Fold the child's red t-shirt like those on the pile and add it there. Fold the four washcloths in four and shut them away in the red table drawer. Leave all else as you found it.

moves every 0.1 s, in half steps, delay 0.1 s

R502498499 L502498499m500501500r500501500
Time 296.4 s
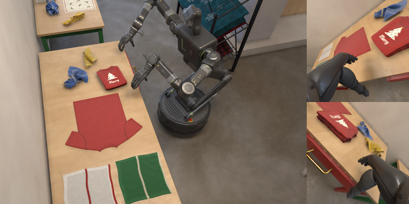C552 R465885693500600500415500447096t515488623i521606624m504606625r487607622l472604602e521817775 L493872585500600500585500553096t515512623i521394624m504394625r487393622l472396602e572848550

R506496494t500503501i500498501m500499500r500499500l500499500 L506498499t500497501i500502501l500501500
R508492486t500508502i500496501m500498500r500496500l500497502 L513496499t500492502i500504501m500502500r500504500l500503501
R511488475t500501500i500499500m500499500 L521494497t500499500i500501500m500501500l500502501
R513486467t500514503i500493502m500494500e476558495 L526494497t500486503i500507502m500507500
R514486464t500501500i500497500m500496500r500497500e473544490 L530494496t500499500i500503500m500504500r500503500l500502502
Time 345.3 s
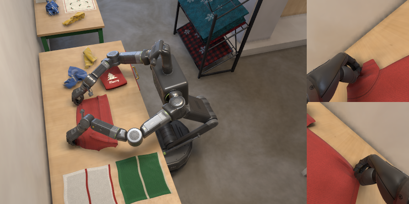C552 R387897554499600500405499470000t518548620i524560626m504555623r488554622l472555609e445860633 L391898479500600500595500530000t515448618i521445624m504445624r487448621l473446609e490852459

Rm501493497l500499500 Lt505480488m501509496
Li500520491m500509496r500501500l500501500
Rt505525485i504476490r500499500
hold
Rm501492497 Lm501509496
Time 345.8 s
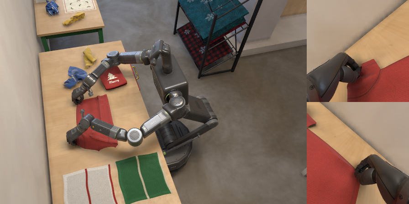C552 R387897555499600500405499470000t519549620i524560626m504553623r488553622l472554609e445860633 L391897479500600500595500530000t514449619i517444625m503446624r487449621l472448609e490852459

Ri492479491r500499500l500499500
Rt501524486 L503502498
Ri489482492
Rm501492496
Ri491480492r500499500l501499500
Ri494477490m501491496
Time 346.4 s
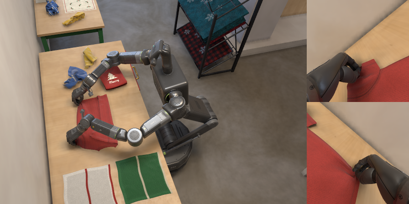C552 R387897554499600500405499470000t517552619i525559626m504555624r488551622l472553609e445860633 L391897479500600500595501530000t514449619i517444625m503446624r487449621l472448609e490852459

hold
hold
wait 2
R503498501 L503496498
R504494500 L506490499500500500500
R505488501499500503500 L509482499499500503500
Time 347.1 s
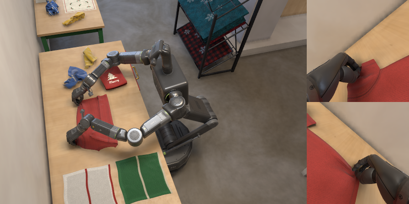C552 R387897555499600500405499470000t518552620i530558626m504555624r488551622l473552609e445860633 L391897478500600500595500530000t514449619i517443625m503446624r487449621l472448609e490852459

R505482501 L511472503
R506480503499500505500 L512468505500500504500
R507480500 L512468505499500503500
R505482501498500504500 L513470502498500504500
R505482501499500503500 L511470503
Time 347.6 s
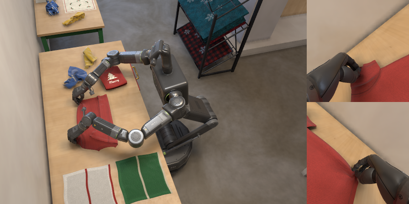C552 R388894555497600499405496470000t518552620i530558626m504555624r488551622l473552609e445859635 L394891479497600499595503530000t514449619i517443625m503446624r487449621l472448609e492851456

R505486501499500503500 L509474504499500503500
R504488500499500503500 L508480502
hold
hold
hold
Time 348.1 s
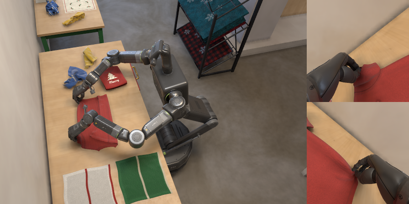C552 R388892555495600498405494470000t518552620i530558626m504555624r488551622l473552609e445859635 L395887479496600498595505530000t514449619i517443625m503446624r487449621l472448609e493849455

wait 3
L501496502499500503500
Re498492501
Re494476506 L502498499
Re492458510
Re492450510
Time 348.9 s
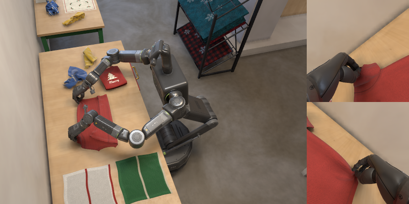C552 R388892555495600498405494470000t518552620i530558626m504555624r488551622l473552609e444857636 L395887479495600498595506530000t514449619i517443625m503446624r487449621l472448609e493849454

Re492448507
Re491448505
Re492450502 Le497494502
hold
hold
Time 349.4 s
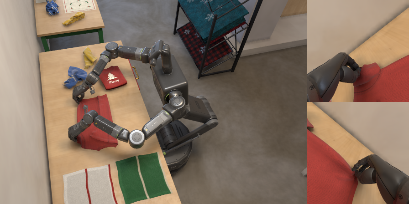C552 R388892555495600498405494470000t518552620i530558626m504555624r488551622l473552609e442844638 L395887479495600498595505530000t514449619i517443625m503446624r487449621l472448609e493849454

R503498501
hold
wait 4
R505494501499500503500 L508490502
R508492502498500508500 L515480505499500503500
R512488505497500511500 L526470508498500508500
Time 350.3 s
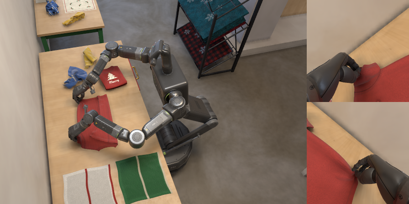C552 R388891555493600497405492470000t518552620i530558626m504555624r488551622l473552609e443843639 L396886480494600498595506530000t514449619i517443625m503446624r487449621l472448609e494848453

R515488505496500514500 L533466509497500511500
R517490506495500515500e507498519 L538468510495500512500
R519492505495500515500 L539472512495500512500
R519492505495500515500 L543478514496500514500
R519494505496500514500 L546482515498500513500
